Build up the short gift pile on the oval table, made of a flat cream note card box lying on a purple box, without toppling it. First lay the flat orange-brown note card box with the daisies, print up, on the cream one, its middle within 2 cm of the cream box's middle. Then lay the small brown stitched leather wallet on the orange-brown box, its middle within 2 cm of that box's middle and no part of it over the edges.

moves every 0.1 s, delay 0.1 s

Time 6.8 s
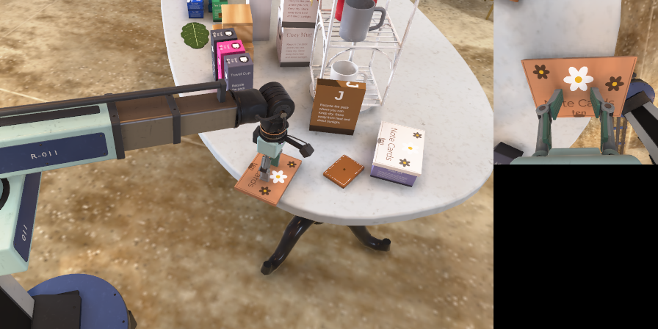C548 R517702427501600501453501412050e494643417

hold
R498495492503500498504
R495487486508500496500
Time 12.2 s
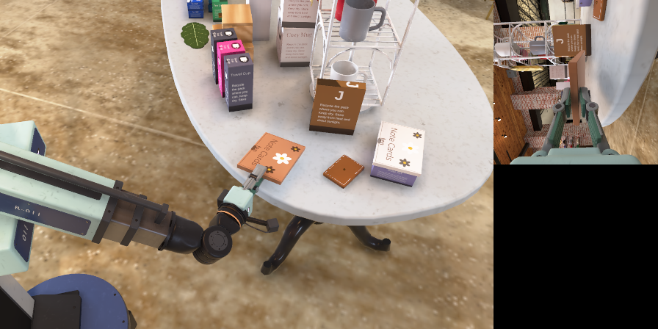C548 R509685412547501588499600499014e460674363

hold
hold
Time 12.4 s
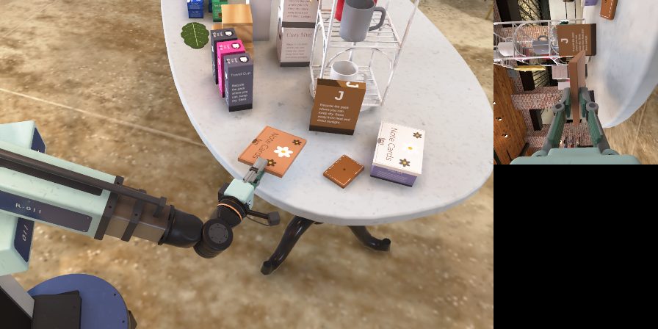C548 R510684412547501588500600499014e460673363

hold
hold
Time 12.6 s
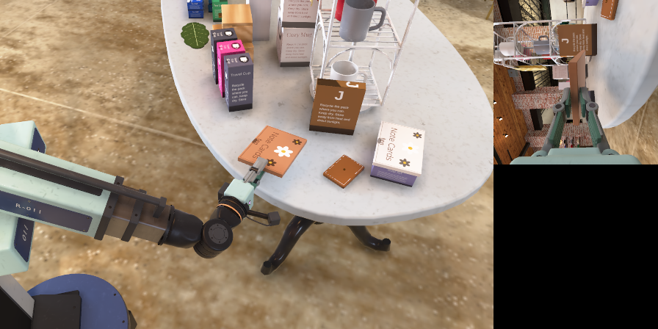C548 R510684412547500588500600500014e460673363

hold
hold
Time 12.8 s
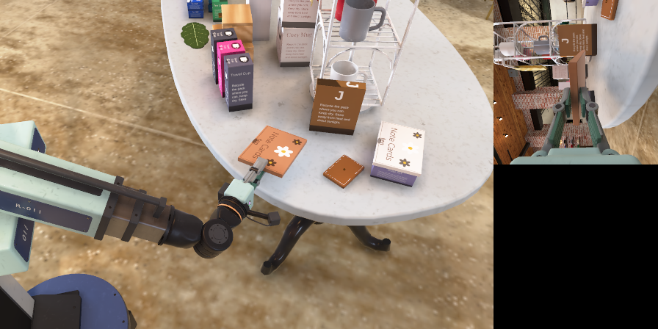C548 R510684412547500588500600500013e460673363

hold
hold
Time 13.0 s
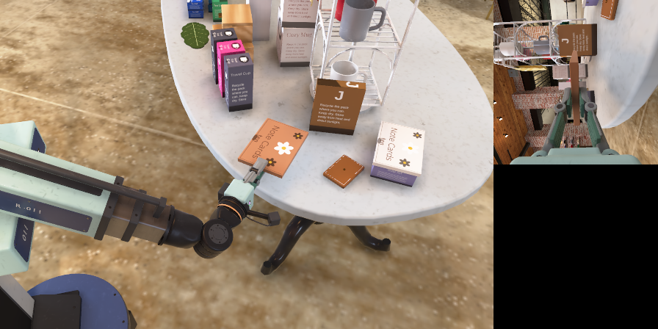C548 R510684412547500588500600500011e460673363

R522500499500499500500
R544500498500498500500
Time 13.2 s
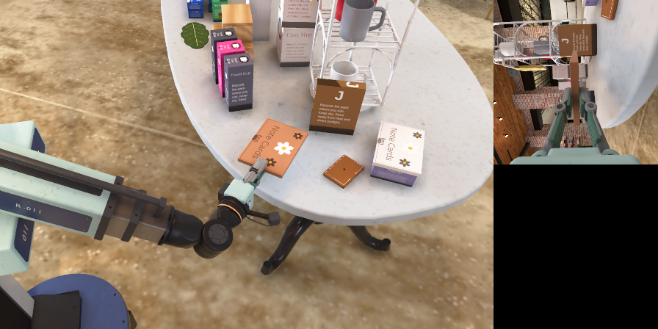C548 R510684412547500588500600500011e460673363

R562500498501497500500
R565500497501497500500
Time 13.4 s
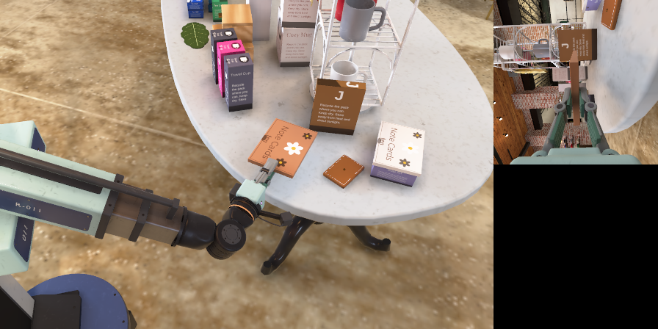C548 R519684411545500589500600500011e467674362

R564499497501497500500
R563499497500497500500
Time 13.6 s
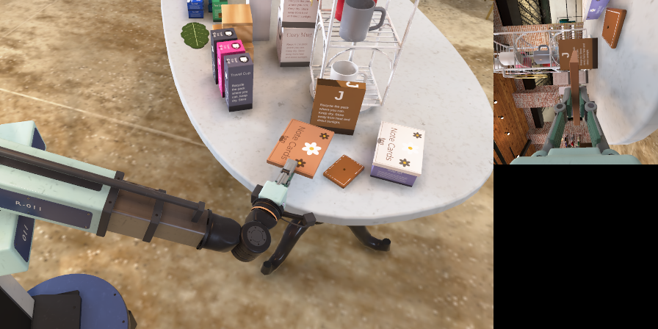C548 R533684411543500590500600500011e486675361

R563499498500497500500
R564499498500498499500
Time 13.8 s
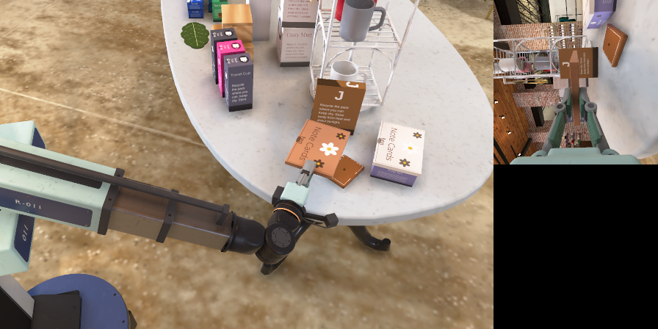C548 R545684410541500591500600500011e498675360

R564500498501498499500
R563500498501497500500
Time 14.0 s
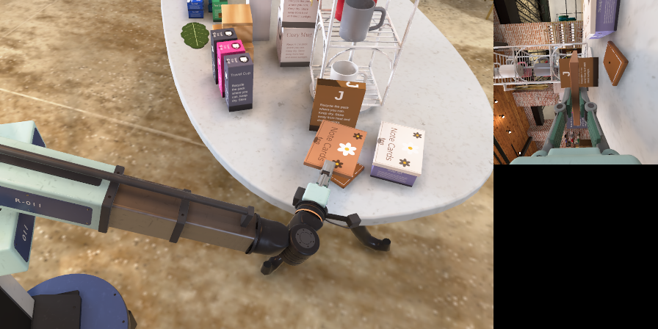C548 R553684410540500592500600500011e504676360

R563500498500497500500
R563500498500497500500
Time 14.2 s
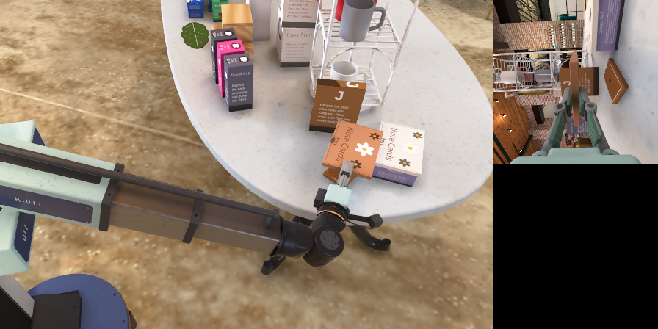C548 R567684410537500593500600500011e522677358

R564501500
R562504503501498500500
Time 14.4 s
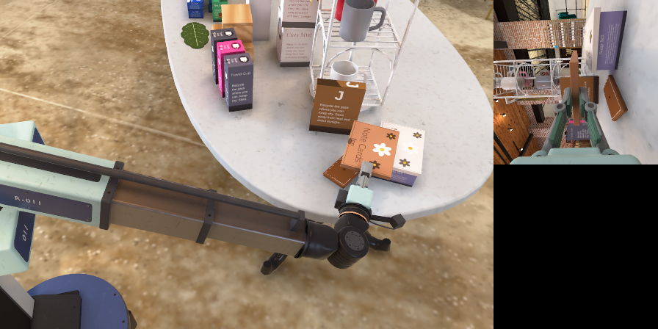C548 R579684409536500593500600500011e534677358

R555510513500498500500
R545515521500498500500
